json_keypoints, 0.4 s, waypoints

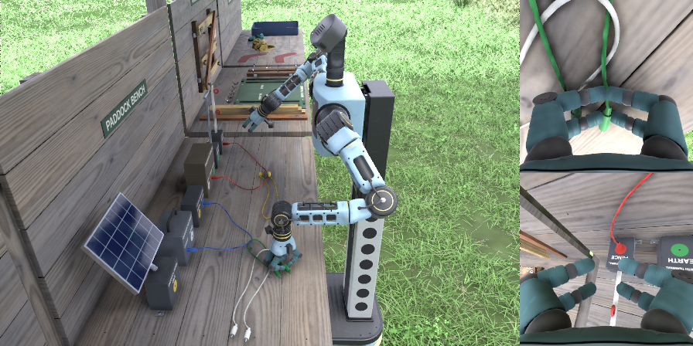R 421 -445 145, 61 -35 -71, 32 93 -18, 25, tips 19 -20 109, 19 21 109, -19 21 109, -19 -21 110. L 243 409 -9, 0 1 -100, -81 -59 0, 0, tips 19 5 106, 19 -5 106, -19 -11 106, -19 12 107. Base. Camera 233 1498 977, 6 -87 -49, -100 -5 -4
{"right": {"points": [347.9, -402.4, 230.2, 413.9, -465.8, 149.4, 428.5, -423.9, 141.1], "thumb": [18.6, -20.3, 109.2], "index": [18.6, 21.0, 109.3], "middle": [-18.6, 20.7, 109.2], "ring": [-18.6, -21.2, 109.6]}, "left": {"points": [243.1, 408.0, 110.6, 235.2, 402.7, -9.4, 251.3, 414.5, -9.3], "thumb": [18.5, 4.6, 106.1], "index": [18.6, -5.5, 106.2], "middle": [-18.6, -10.7, 106.1], "ring": [-18.6, 11.8, 107.1]}, "base": [0.0, 0.0, 0.000]}

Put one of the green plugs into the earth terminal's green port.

{"right": {"points": [348.2, -401.6, 230.4, 414.2, -465.0, 149.6, 428.8, -423.2, 141.2], "thumb": [18.6, -21.0, 108.9], "index": [18.6, 21.4, 108.8], "middle": [-18.6, 21.2, 108.5], "ring": [-18.6, -21.2, 109.0]}, "left": {"points": [244.2, 407.4, 136.7, 236.2, 401.6, 16.7, 252.6, 413.5, 16.7], "thumb": [18.6, -8.9, 93.2], "index": [18.6, 14.4, 84.8], "middle": [-18.6, 9.5, 85.3], "ring": [-18.6, -10.4, 84.9]}, "base": [-0.3, 0.0, 0.000]}
